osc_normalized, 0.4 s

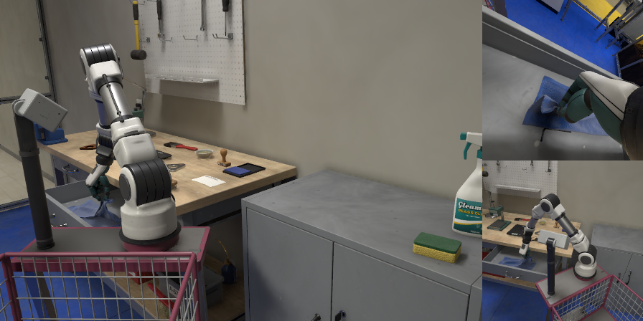R 686 196 108, 17 -24 -96, -45 85 -29, 0, tips 16 42 122, 16 57 124, 6 45 63, -10 43 56. Camera -821 -439 684, 96 6 -28, 6 -100 -3

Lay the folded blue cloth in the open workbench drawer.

[-0.094, 0.070, -0.218, -0.133, -0.090, -0.043, 1.00, 0.000, 0.000, 0.000, 0.000, 0.000, 0.000, 0.000, 0.000, 0.000, 0.000, 0.000, 0.000]
